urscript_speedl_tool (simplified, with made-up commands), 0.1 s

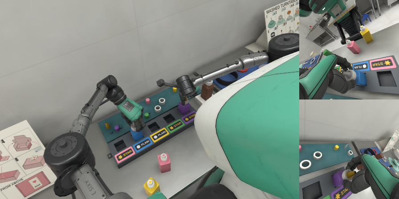R 104 654 566, -1 100 0, 34 0 94, 27, tips 15 25 124, 23 67 125, 7 68 125, -10 42 56, -22 42 51. L -129 654 432, 2 100 0, -82 1 57, 27, tips 16 -26 124, 24 -68 125, 6 -68 125, -10 -43 56, -22 -42 51. Base. Camera 776, -7 74 66, 100 10 0

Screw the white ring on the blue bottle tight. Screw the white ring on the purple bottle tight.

right: speedl(in_tool([0.000, 0.000, 0.000, 0.00, -0.01, 0.46]), a=5)
right: rq_move(221)
right: set_thumb([0.000, 0.000, 0.000])
right: set_index([0.000, 0.000, 0.000])
right: set_middle([0.000, 0.000, 0.000])
right: set_ring([0.000, 0.000, 0.000])
right: set_little([0.000, 0.000, 0.000])
left: speedl(in_tool([0.000, 0.002, -0.005, -0.02, 0.00, 0.46]), a=5)
left: rq_move(222)
left: set_thumb([0.000, 0.000, 0.000])
left: set_index([0.000, 0.000, 0.000])
left: set_middle([0.000, 0.000, 0.000])
left: set_ring([0.000, 0.000, 0.000])
left: set_little([0.000, 0.000, 0.000])
set_base([0.000, 0.000, 0.00])
